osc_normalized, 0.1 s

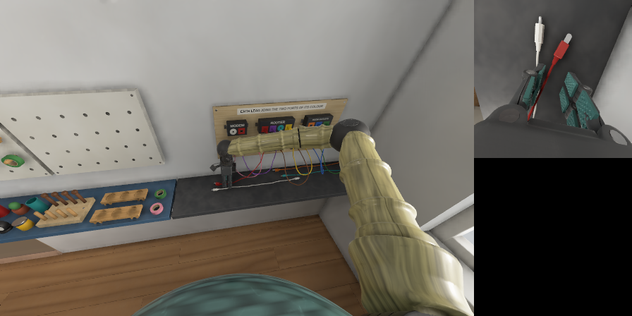R 734 -34 747, 0 1 -100, 99 -12 0, 40. Base. Camera 134 -11 1430, 76 -10 -65, -13 -99 0

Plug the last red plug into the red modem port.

[0.000, 0.013, -0.002, 0.000, -0.001, -0.021, 0.29, 0.000, 0.000, 0.000]
